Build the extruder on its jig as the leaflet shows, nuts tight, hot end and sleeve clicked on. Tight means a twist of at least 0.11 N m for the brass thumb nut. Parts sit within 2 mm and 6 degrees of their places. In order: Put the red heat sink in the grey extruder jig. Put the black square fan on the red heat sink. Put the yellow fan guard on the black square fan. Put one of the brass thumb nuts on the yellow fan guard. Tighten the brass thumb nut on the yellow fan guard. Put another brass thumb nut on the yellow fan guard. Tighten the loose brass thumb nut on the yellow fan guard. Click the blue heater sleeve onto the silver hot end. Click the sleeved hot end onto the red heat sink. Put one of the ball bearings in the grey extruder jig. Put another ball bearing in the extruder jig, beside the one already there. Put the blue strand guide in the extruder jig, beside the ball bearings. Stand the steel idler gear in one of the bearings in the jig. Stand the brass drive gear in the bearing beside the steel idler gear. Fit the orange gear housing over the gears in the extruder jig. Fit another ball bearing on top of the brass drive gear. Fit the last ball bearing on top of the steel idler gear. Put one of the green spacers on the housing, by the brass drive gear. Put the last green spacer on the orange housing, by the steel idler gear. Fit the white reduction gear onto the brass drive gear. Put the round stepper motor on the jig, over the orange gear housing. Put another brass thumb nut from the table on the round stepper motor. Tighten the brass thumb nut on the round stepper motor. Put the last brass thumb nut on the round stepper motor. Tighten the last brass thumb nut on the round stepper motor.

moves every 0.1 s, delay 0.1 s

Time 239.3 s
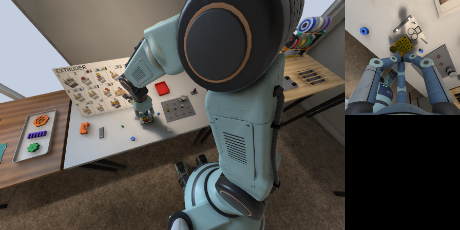C562 R467639324499600501590500544008t500488647i510504646m488503647e520520283 E483561

R501502499499560500500
R501502499499553500500i497503500m503502499
R501500499500511500500m503502499
R501497499500466499500
R500497499500445499500i499502500
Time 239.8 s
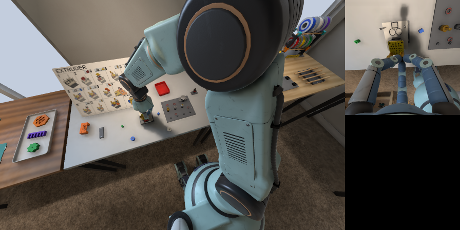C562 R467639324500600500599500485006t500489647i508506647m490506647e520519283 E483561

R500499500500441500500i501499500
R500500501500441500500i502499500m499499500
R500500501501439500500t500499500
R500500500501440500500
R500500499500440499500
